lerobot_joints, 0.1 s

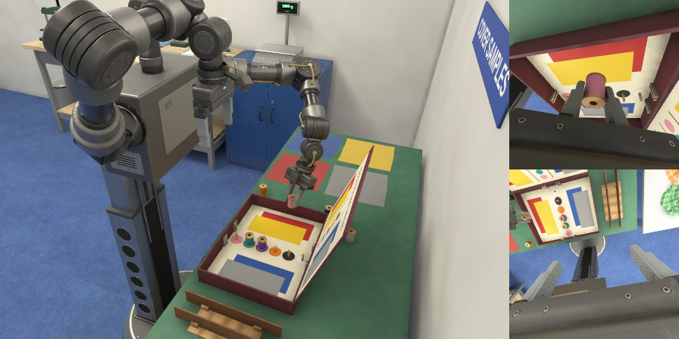R joints 144 30 -90 124 -84 54 -173, 343 -178 1363, 0 0 -100, 0 -100 0, 110. L joints 88 36 -121 103 -43 11 40, 446 180 913, -19 -38 -91, 90 -44 0, 31. Torso joints 841. Base. Camera 699 -841 1752, -30 77 -56, 93 37 0
{"right_j1.pos": 144.3, "right_j2.pos": 29.7, "right_j3.pos": -90.2, "right_j4.pos": 123.9, "right_j5.pos": -83.7, "right_j6.pos": 53.7, "right_j7.pos": -172.5, "right_grip.pos": 100, "left_j1.pos": 87.9, "left_j2.pos": 35.5, "left_j3.pos": -121.0, "left_j4.pos": 103.2, "left_j5.pos": -43.0, "left_j6.pos": 10.6, "left_j7.pos": 39.7, "left_grip.pos": 28, "t1.pos": 841.3, "forward.pos": 0.0, "left.pos": 0.0, "turn_left.pos": 0.0}

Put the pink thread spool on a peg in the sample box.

{"right_j1.pos": 144.3, "right_j2.pos": 29.7, "right_j3.pos": -90.2, "right_j4.pos": 123.9, "right_j5.pos": -83.7, "right_j6.pos": 53.7, "right_j7.pos": -172.5, "right_grip.pos": 100, "left_j1.pos": 88.1, "left_j2.pos": 31.9, "left_j3.pos": -121.4, "left_j4.pos": 105.2, "left_j5.pos": -44.4, "left_j6.pos": 10.7, "left_j7.pos": 35.7, "left_grip.pos": 21, "t1.pos": 841.3, "forward.pos": 0.2, "left.pos": 0.0, "turn_left.pos": 0.0}
